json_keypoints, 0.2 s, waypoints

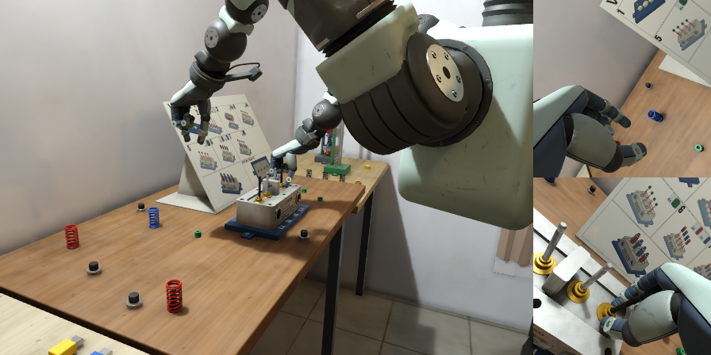R 522 -57 76, -3 10 -99, 95 30 0, 5, tips 13 26 104, 13 50 105, 6 37 57, -8 35 51. L 509 199 217, 0 0 -100, -98 -22 1, 13, tips 12 -21 104, 13 -57 106, 5 -36 62, -8 -33 55. Base. Camera -137 584 350, 72 -64 -27, -66 -75 3
{"right": {"points": [526.0, -69.7, 195.7, 510.6, -61.3, 76.3, 534.3, -53.7, 76.4], "thumb": [12.6, 25.6, 104.1], "index": [13.3, 49.6, 104.6], "middle": [5.9, 36.6, 56.9], "ring": [-8.5, 34.8, 50.9]}, "left": {"points": [510.0, 199.0, 336.8, 493.4, 194.9, 216.9, 525.4, 202.2, 216.8], "thumb": [12.4, -21.2, 104.2], "index": [13.0, -57.3, 105.6], "middle": [4.9, -36.0, 61.7], "ring": [-8.3, -33.5, 55.3]}, "base": [0.0, 0.0, 0.000]}

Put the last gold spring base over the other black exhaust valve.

{"right": {"points": [526.5, -69.8, 194.9, 510.2, -61.6, 75.6, 535.5, -53.5, 75.6], "thumb": [12.6, 24.2, 104.3], "index": [13.2, 50.6, 104.7], "middle": [5.8, 36.6, 57.0]}, "left": {"points": [510.4, 199.0, 336.6, 493.8, 195.0, 216.7, 525.8, 202.2, 216.5], "thumb": [12.6, -21.5, 104.2], "index": [12.9, -57.0, 105.6], "middle": [4.8, -36.1, 62.0], "ring": [-8.3, -33.6, 54.8]}}
